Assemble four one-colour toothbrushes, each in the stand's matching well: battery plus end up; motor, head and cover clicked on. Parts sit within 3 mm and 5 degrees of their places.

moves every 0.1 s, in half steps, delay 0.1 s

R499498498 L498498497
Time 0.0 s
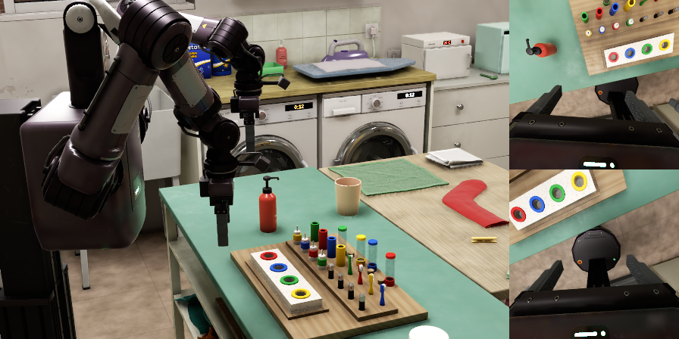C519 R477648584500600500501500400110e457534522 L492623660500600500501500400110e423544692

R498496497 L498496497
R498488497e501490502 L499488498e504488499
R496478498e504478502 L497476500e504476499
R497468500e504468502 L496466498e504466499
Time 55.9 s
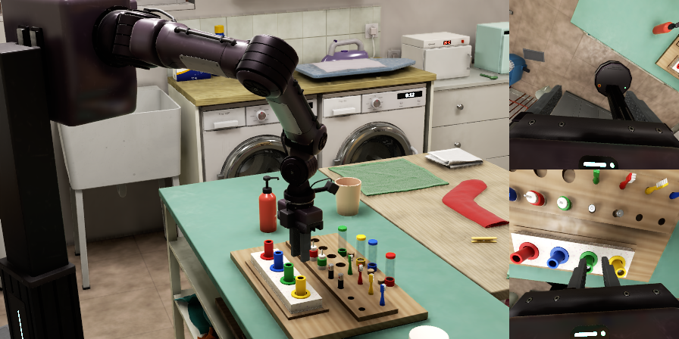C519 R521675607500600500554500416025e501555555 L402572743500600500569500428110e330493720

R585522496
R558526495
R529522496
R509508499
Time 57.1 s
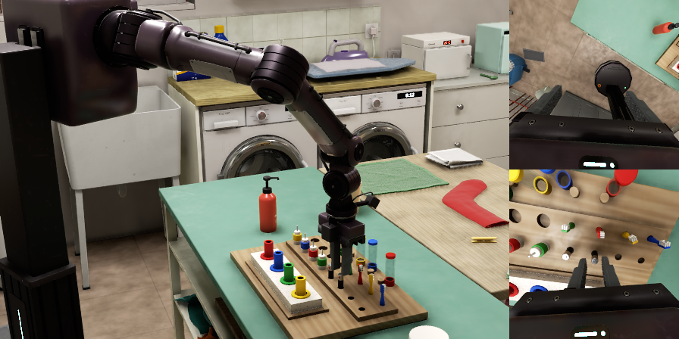C519 R542685606500600500555500416025e507562567 L403572743500600500569500428110e330493720

R498506501
hold
hold
R497498500500502500475
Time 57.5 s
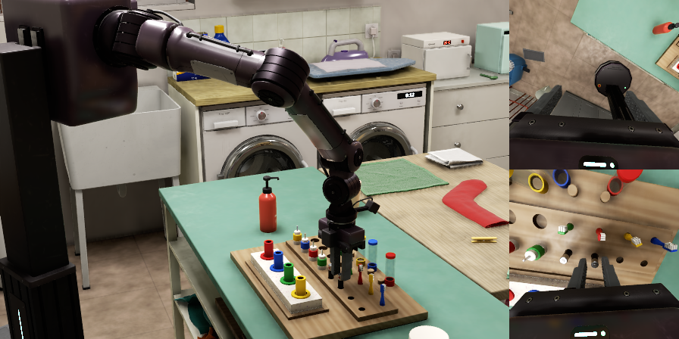C519 R542687606500600500555500416025e507563568 L403572743500600500569500428110e330493719

hold
hold
hold
hold
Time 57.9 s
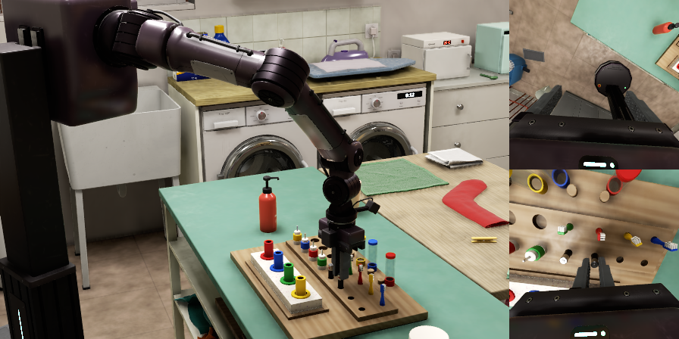C519 R541687606500600500554500416014e507563568 L403572743500600500569500428110e330493719

hold
R499494498
R499476498
R496456501e498474484
R486440505
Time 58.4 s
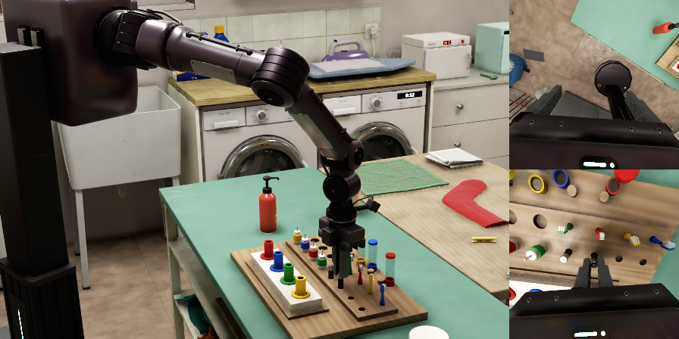C519 R542685606500600500554500416011e507562567 L403572743500600500569500428110e330493719

R474434511
R450444523500500500500
R426458538
R413468543
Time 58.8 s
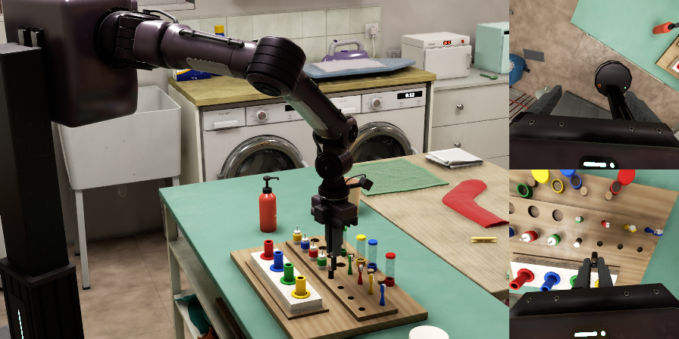C519 R536673609500600500554500416011e504556560 L403572743500600500569500428110e330493719

R412472546
R409478545
R414484544e510502517
R434496532e512504523
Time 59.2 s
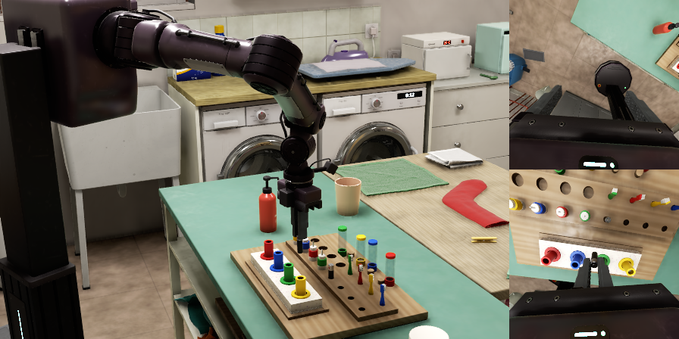C519 R516667619500600500554500416011e503555558 L403572743500600500569500428110e330493719

R458506520e511506522
R479508508
R493502500
hold
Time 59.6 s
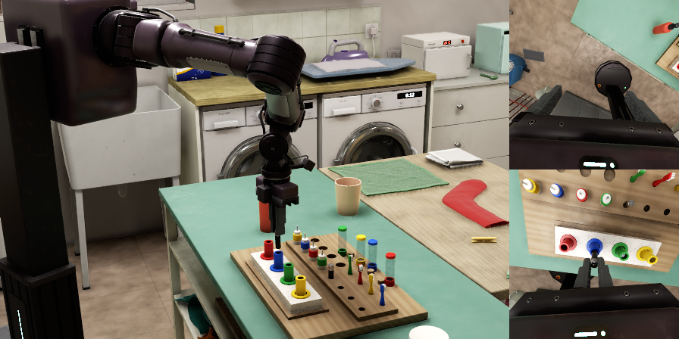C519 R506667624500600500554500416011e505556562 L403572743500600500569500428110e330493720

hold
R500506500
R500512500
R499516498
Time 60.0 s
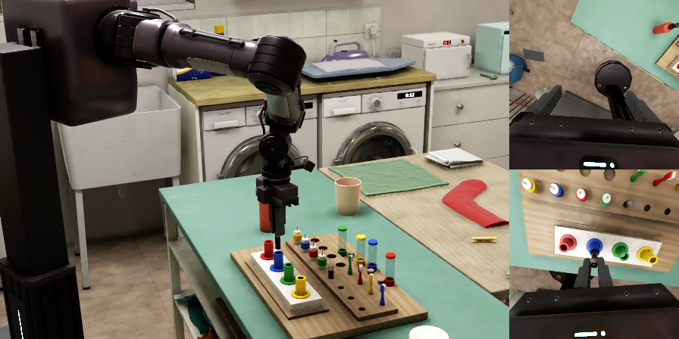C519 R506668624500600500554500416011e505556562 L403572743500600500569500428110e330493720

R499518498
R499528498
R499538498
R498534501
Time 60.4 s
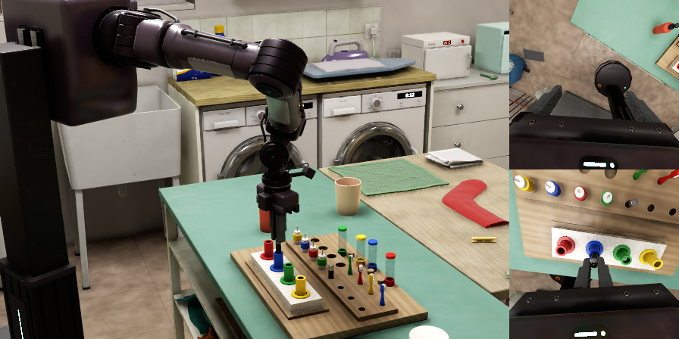C519 R506673623500600500554500416011e506558564 L403572743500600500569500428110e330493720

R497524500
R497514500
R497506500
hold
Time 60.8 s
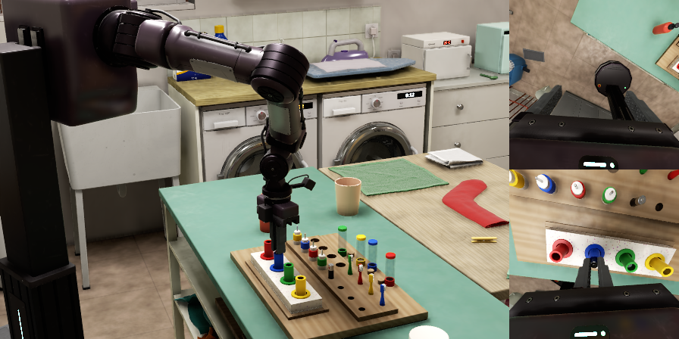C519 R506679624500600500554500416011e507561567 L403572743500600500569500428110e330493720

hold
hold
R499498498
hold
R498498497
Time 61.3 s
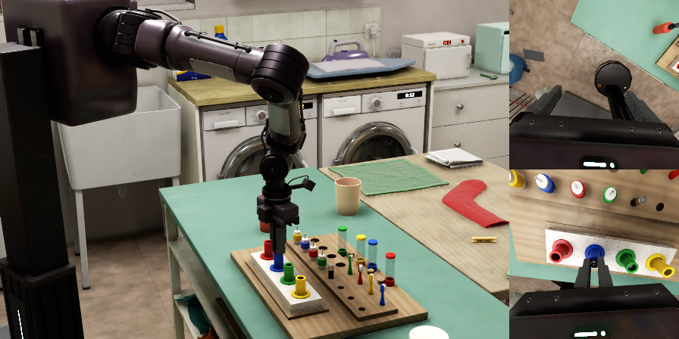C519 R506679624500600500554500416011e507561567 L403572743500600500569500428110e330493720

hold
hold
hold
R499498498500500500514
hold
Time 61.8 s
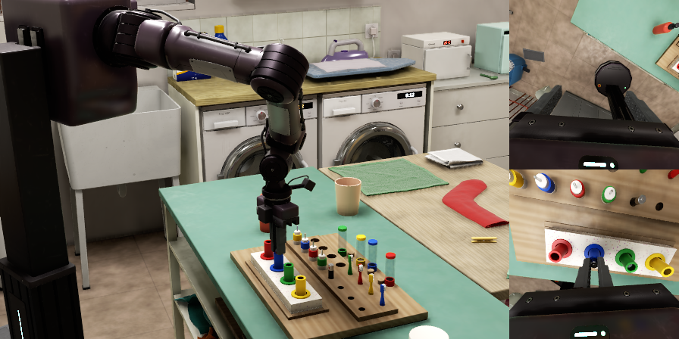C519 R506679623500600500554500416011e507561566 L403572743500600500569500428110e330493720

hold
hold
hold
hold
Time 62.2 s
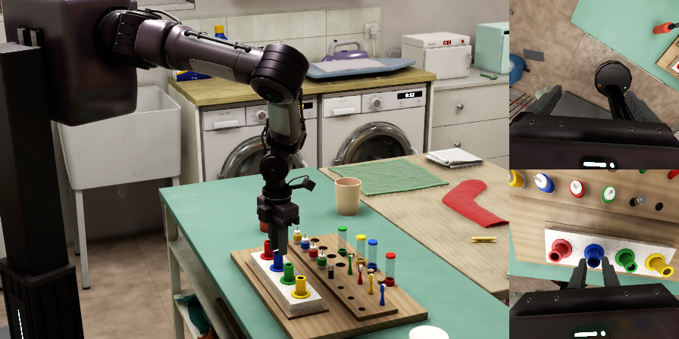C519 R506679623500600500554500416025e507561566 L403572743500600500569500428110e330493720

R504490499
R515476497
R540476491
R573488485
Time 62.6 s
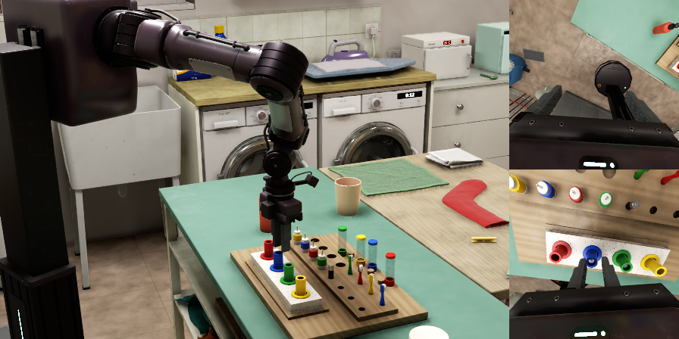C519 R508677623500600500554500416025e506559565 L403572743500600500569500428110e330493720

R598502482
R605514479e513502528
R589522483
R561526489
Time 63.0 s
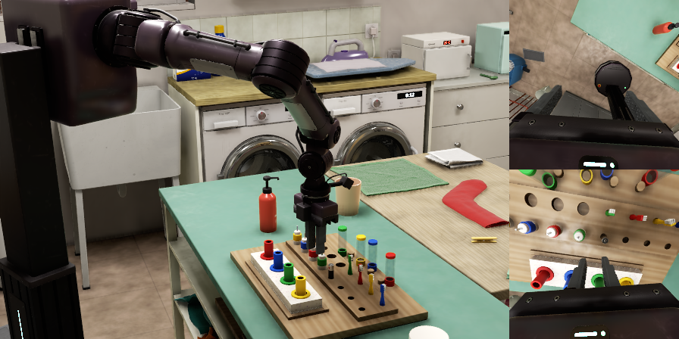C519 R531678619500600500554500416025e507559567 L403572743500600500569500428110e330493720

R530522491
R509508496
R499500498
hold
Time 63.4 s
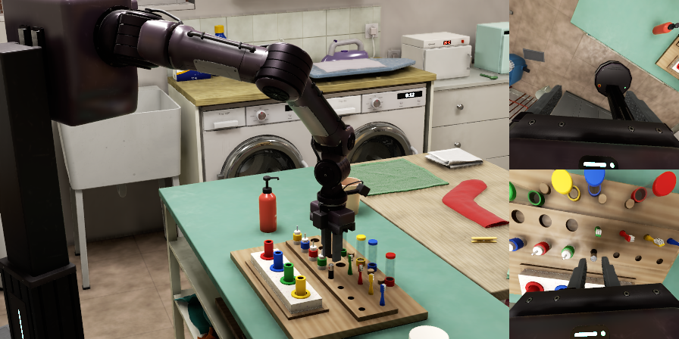C519 R538681618500600500554500416025e508561571 L403572743500600500569500428110e330493719

hold
hold
hold
R496500501
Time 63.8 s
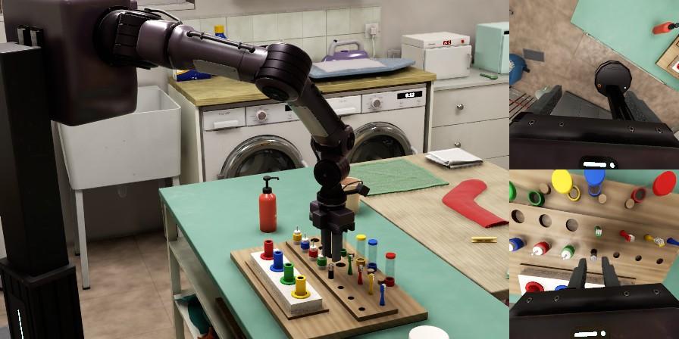C519 R537681618500600500554500416025e509561571 L403572743500600500569500428110e330493720

hold
hold
hold
hold
R500514500
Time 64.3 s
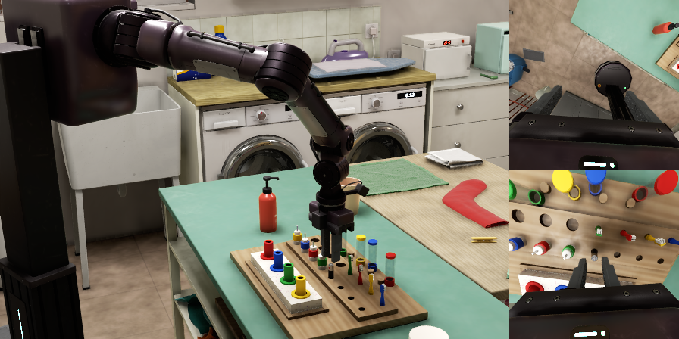C519 R537682618500600500554500416025e509561571 L403572743500600500569500428110e330493720

R500528500
R497526500
R496516498
hold
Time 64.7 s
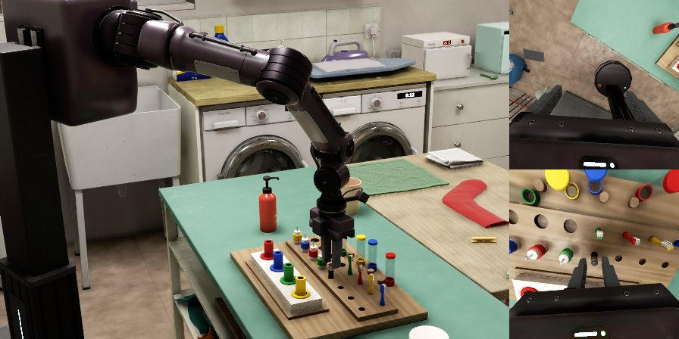C519 R537686618500600500554500416025e509563574 L403572743500600500569500428110e330493720

R497500500
R497498500502500499475
hold
hold
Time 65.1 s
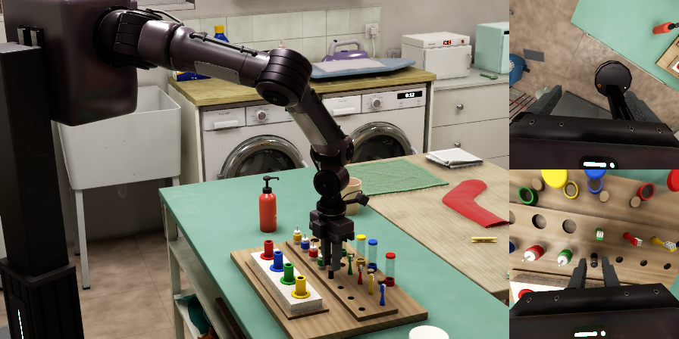C519 R537687618500600501554500416025e509564574 L403572743500600500569500428110e330493719

hold
hold
hold
R499494498
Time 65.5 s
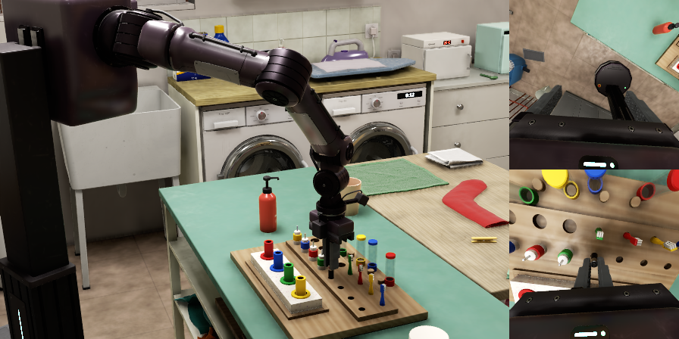C519 R537687618500600501554500416011e509564574 L403572743500600500569500428110e330493720

R497474500
R496454501
R487440507
R472434515
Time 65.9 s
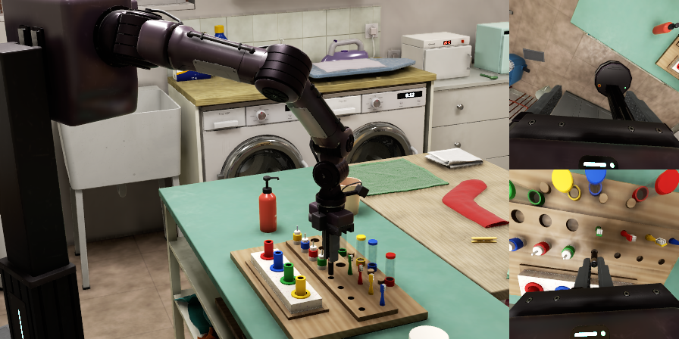C519 R537682618500600501554500416011e508561571 L403572743500600500569500428110e330493720

R446444531e501480494
R422460546
R412468553
R410474552
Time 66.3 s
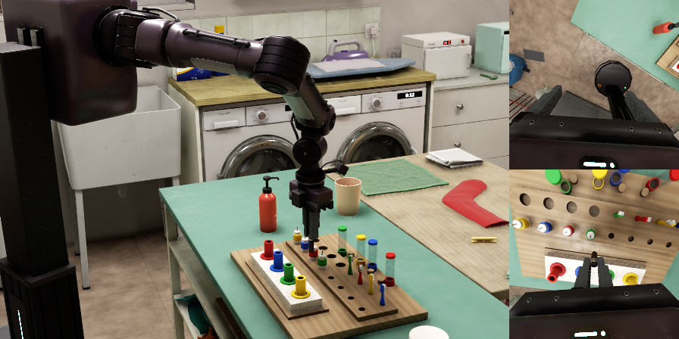C519 R524670626501600501554500416011e508557567 L403572743500600500569500428110e330493720

R410478552
R413484550
R433496540e513510542
R456508524e510508535
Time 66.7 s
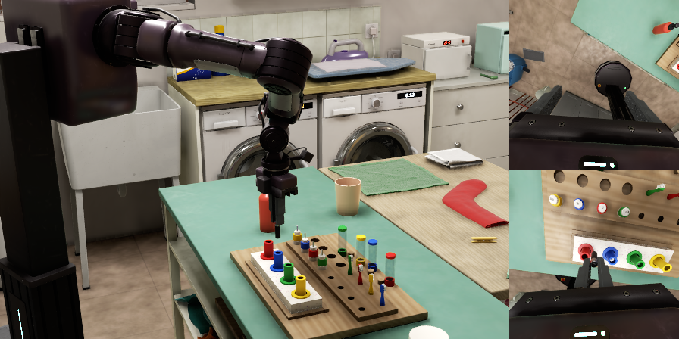C519 R504666637500600501554500416011e509558572 L403572743500600500569500428110e330493720

R478506511
hold
R499500498
hold
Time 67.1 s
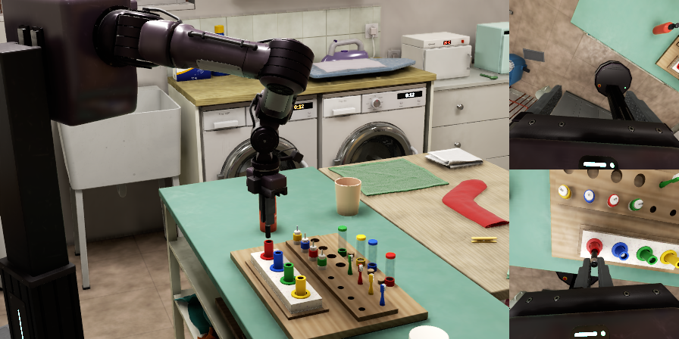C519 R501667640500600501554500416011e510559576 L403572743500600500569500428110e330493720

R499500498
R499506498
R499512498497498500500
R499514498
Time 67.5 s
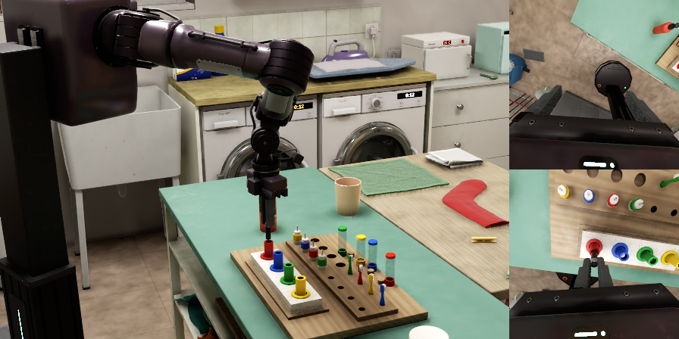C519 R501668640500600500554500416011e510560576 L403572743500600500569500428110e330493720

R499518498500500500500
R499530498
R499540498
R499534498
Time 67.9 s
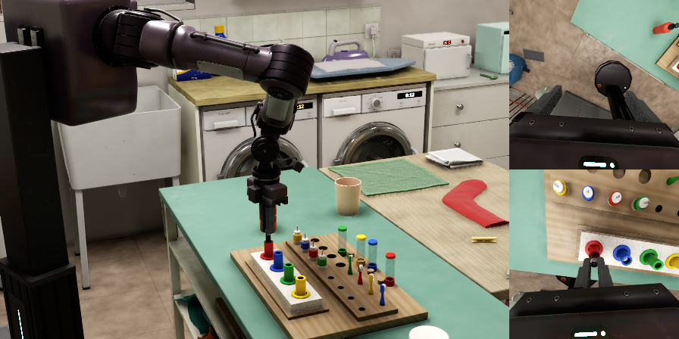C519 R501674639500600499554500416011e510562578 L403572743500600500569500428110e330493720

R499524498
R499512498
R499506498
hold
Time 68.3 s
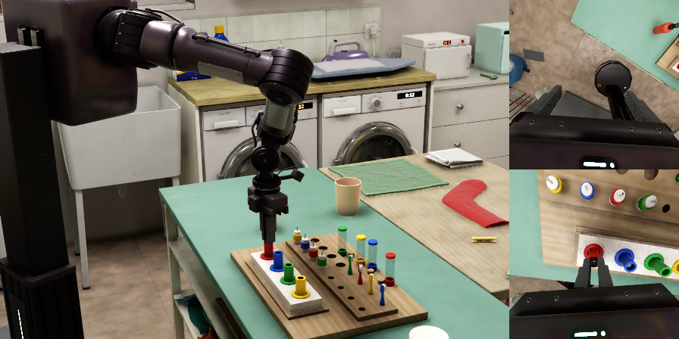C519 R501679639500600500554500416011e510565580 L403572743500600500569500428110e330493720

hold
hold
R497498500500500500514
hold
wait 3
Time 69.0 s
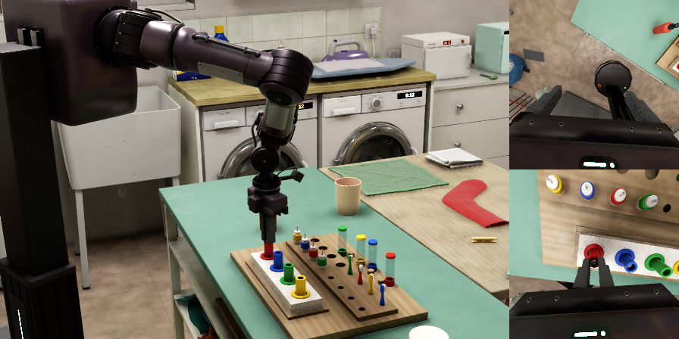C519 R501679640500600500554500416013e510565580 L403572743500600500569500428110e330493720

hold
R503490500500500500505
R511476505
R530472518
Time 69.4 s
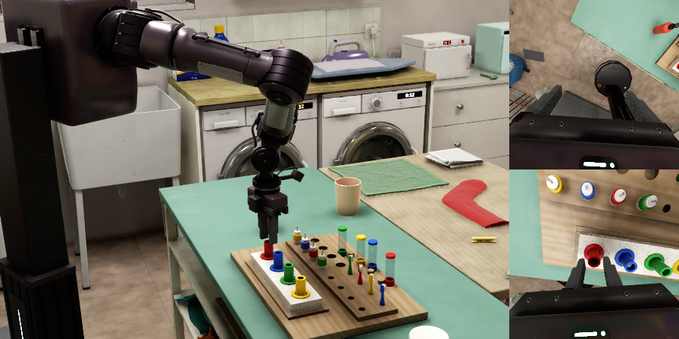C519 R501679640500600500554500416030e510565580 L403572743500600500569500428110e330493720

R558482537e510490535
R576494551e511496553
R584504556e507506561
R571514548e502514558
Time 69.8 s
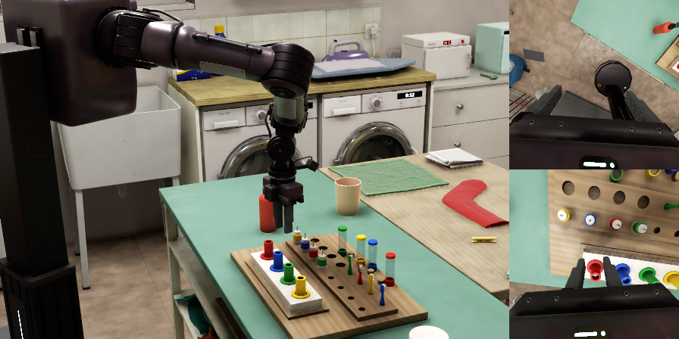C519 R513675647500600500554500416030e512563586 L402572743500600500569500428110e330493719

R545522529e499514547
R522518514
R507508503
hold
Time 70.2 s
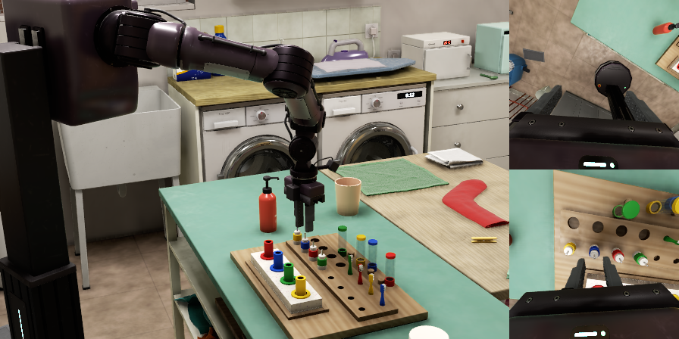C519 R524679655500600499554500416030e512566596 L403572743500600500569500428110e330493719

hold
R499498498
hold
R499500498
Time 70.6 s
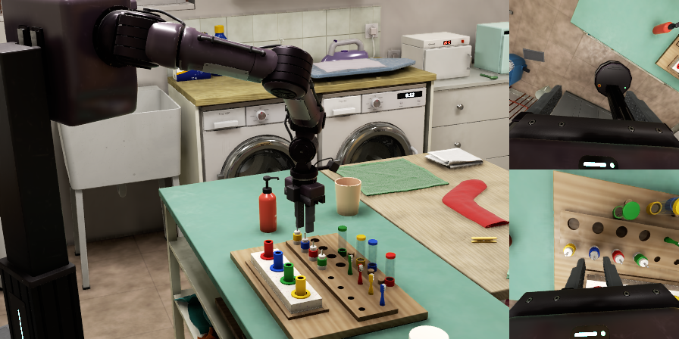C519 R524679655500600500554500416030e512566596 L402572743500600500569500428110e330493719

R499506498
R499516498502500499500
R499528498
R499534498
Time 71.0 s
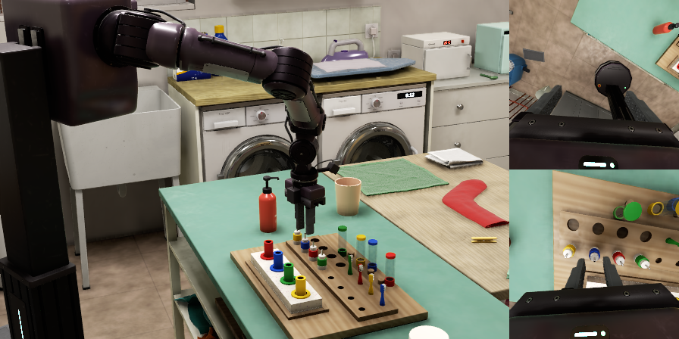C519 R525681655500600500554500416030e512567597 L403572743500600500569500428110e330493719

R497528500
R499514498
R499504498
hold
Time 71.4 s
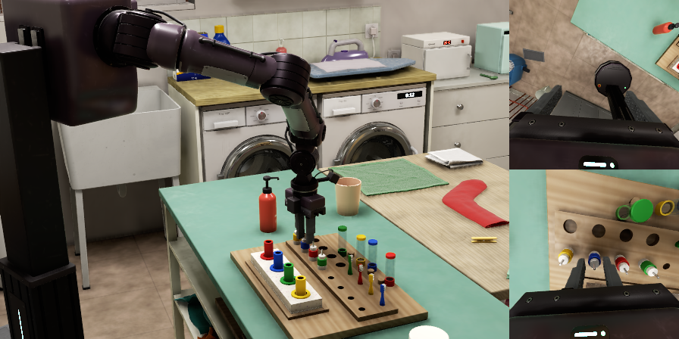C519 R525687655500600500554500416030e511570599 L403572743500600500569500428110e330493719

hold
R499498498500500500470
R499498498
hold
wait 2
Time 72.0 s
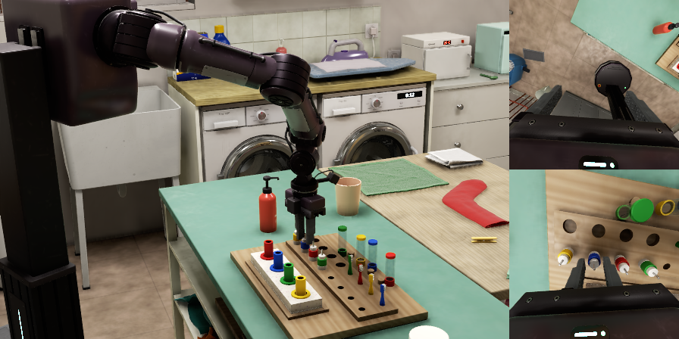C519 R525687655500600500554500416030e511570599 L403572743500600500569500428110e330493719

hold
R499496498
R499478498
R496458498
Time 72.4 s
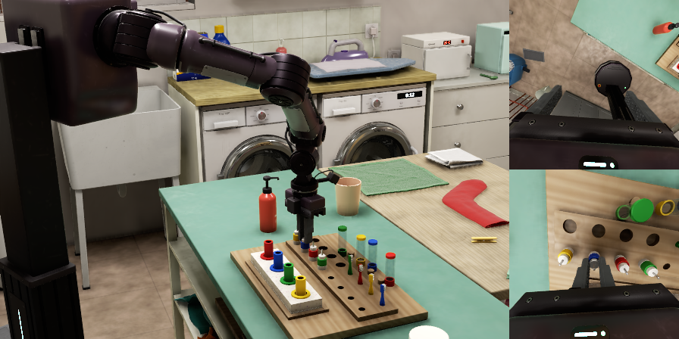C519 R525687655500600500554500416015e511570599 L403572743500600500569500428110e330493719

R493442490
R488436479e509462471
R474444457e504464450
R460458433
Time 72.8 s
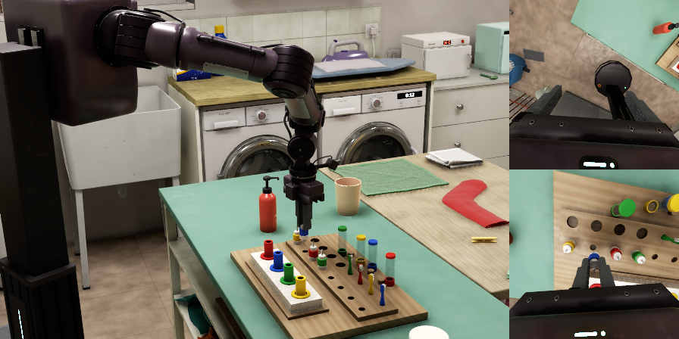C519 R523675653501600500554500416015e512564593 L403572743500600500569500428110e330493719

R453470421
R452474419
R451480417
R454488422
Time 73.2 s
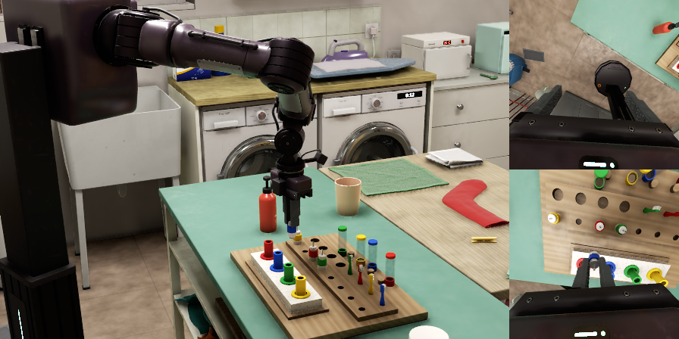C519 R514668637501600500554500416015e510558574 L403572743500600500569500428110e330493720

R464500442
R477508465
R490506483
hold
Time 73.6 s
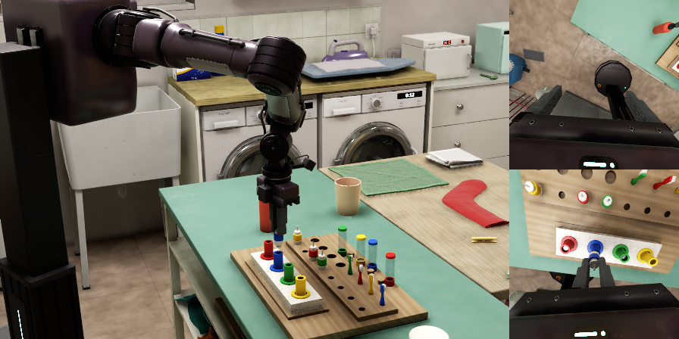C519 R507667624500600500554500416015e505556562 L403572743500600500569500428110e330493720

hold
R497500500
R497500500
R497506500
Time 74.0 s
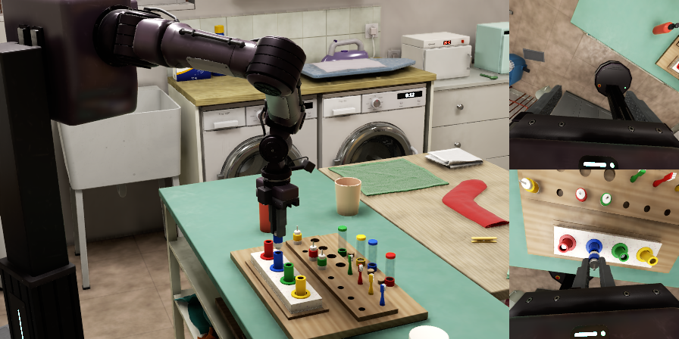C519 R506668623500600500554500416015e505556562 L403572743500600500569500428110e330493720

R498512501
R498514501
R500514500
R499512498
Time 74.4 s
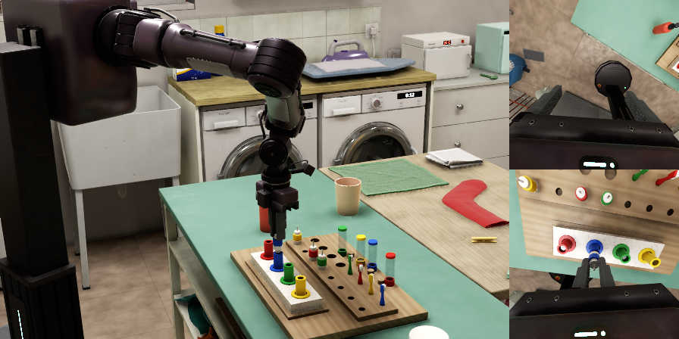C519 R506670624500600500554500416015e505557563 L403572743500600500569500428110e330493720

R498508497
R498512497
R499518496e507502513
R498524494
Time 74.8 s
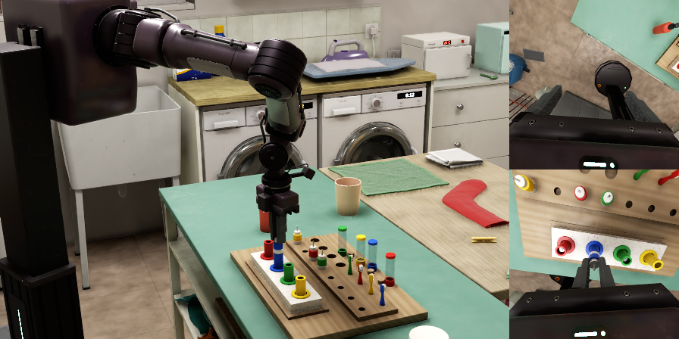C519 R506672624500600500554500416015e506558563 L402572743500600500569500428110e330493720

R500528493
R500528493
hold
hold
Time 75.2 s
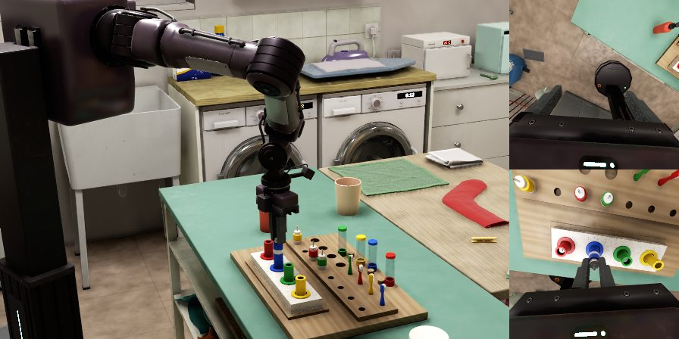C519 R506672624501600500554500416015e506558564 L402572743500600500569500428110e331493720

hold
R499514491
R499502491500500503518
R498500494
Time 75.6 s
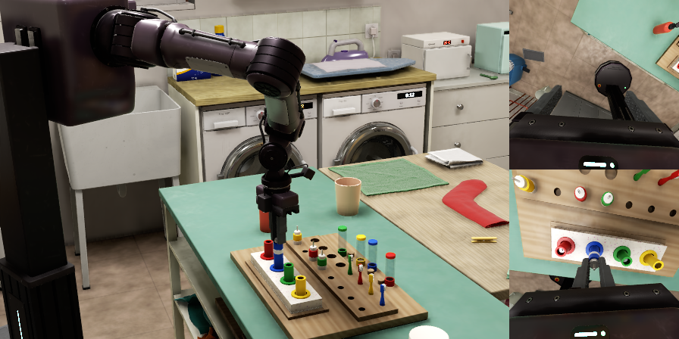C519 R507672624501600500554500416015e506558564 L402572743500600500569500428110e331493720

R497500495
hold
hold
hold
